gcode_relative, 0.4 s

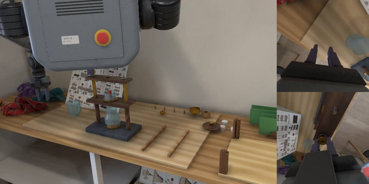R 359 88 315, 0 0 -100, -100 -5 0, 27. L 500 400 143, -1 0 -100, 2 -100 0, 35. Base. Camera -848 -170 611, 94 3 -33, 1 -100 -7

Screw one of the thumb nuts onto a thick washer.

T1 G91 G1 X5.3 Y-2.5 Z-0.2 A-0.1 B0.2 C-47.7 S0.0
